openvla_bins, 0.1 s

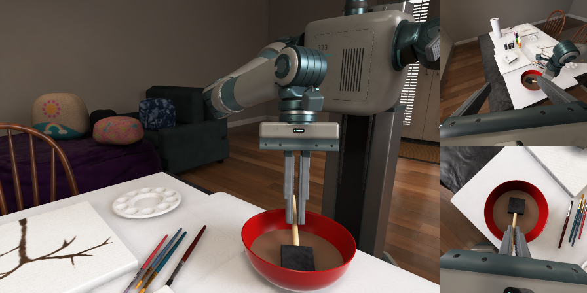R 133 123 506, -1 100 6, -98 -2 17, 8. L 344 -124 355, -70 69 -17, -45 -25 86, 128. Camera 327, -2 -96 -27

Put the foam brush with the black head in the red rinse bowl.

128 128 128 129 128 129 0 128 128 128 128 128 128 255
